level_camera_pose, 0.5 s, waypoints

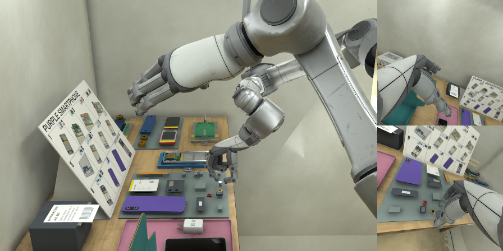R 71 618 1145, -9 99 -9, -86 -4 51, 4, tips 17 36 123, 19 65 124, 7 47 80, -11 43 72. L -38 212 720, -33 62 71, 89 -5 46, 104, tips 9 10 133, 25 -112 135, 7 -113 135, -11 -113 131. Base. Camera 653, -1 36 93, 100 4 0
R518654536491599491414496551004t500500500i500500500m500500500r500500500 L491553430467562571589495546104t500500500i500500500m500500500r500500500 B500500500

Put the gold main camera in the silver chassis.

R517660535491599491414496551004 B500500501
